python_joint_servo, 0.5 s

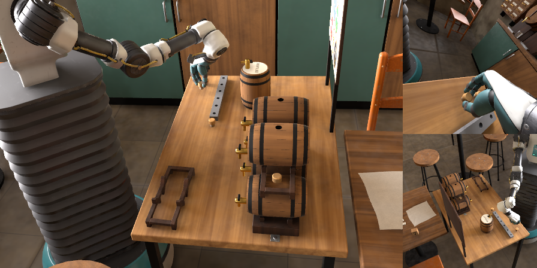R joints 44 -14 52 27 -95 -88, 535 1 45, 0 0 -100, -18 98 0, 17, tips 14 29 124, 24 60 125, 6 60 125, -10 41 57, -21 41 52. Torso joints 369. Base. Camera -51 -1364 918, 30 74 -60, 89 -44 -10
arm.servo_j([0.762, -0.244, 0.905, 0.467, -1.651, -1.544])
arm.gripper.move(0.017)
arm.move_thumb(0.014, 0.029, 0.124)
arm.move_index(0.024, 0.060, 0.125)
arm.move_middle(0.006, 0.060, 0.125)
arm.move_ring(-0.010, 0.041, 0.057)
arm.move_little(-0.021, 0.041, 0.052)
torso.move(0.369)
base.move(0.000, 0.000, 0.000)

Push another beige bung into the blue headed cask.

arm.servo_j([0.713, -0.088, 1.214, 0.600, -1.816, -1.305])
arm.gripper.move(0.002)
arm.move_thumb(0.017, 0.044, 0.119)
arm.move_index(0.022, 0.051, 0.122)
arm.move_middle(0.006, 0.054, 0.122)
arm.move_ring(-0.010, 0.043, 0.056)
arm.move_little(-0.021, 0.042, 0.051)
